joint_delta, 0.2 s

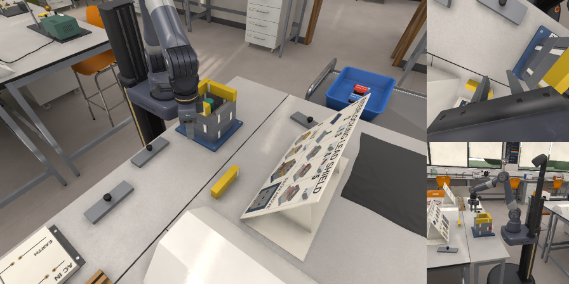R joints 32 28 85 0 68 105, 432 -232 158, -1 0 -100, -69 73 1, 40. Torso joints 559. Base. Camera 820 -595 644, -44 54 -72, 79 61 -3

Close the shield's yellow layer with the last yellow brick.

R491587423498490355500 B500500500
